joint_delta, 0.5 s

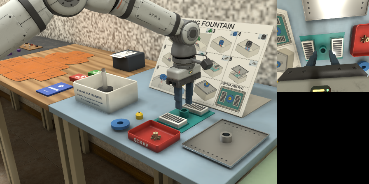R joints 3 56 62 0 63 78, 757 -36 51, 0 0 -100, -99 -16 0, 40. Torso joints 497. Camera 150 -690 444, 52 77 -37, 82 -57 -6

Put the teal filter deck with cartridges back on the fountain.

R500520504500476499500
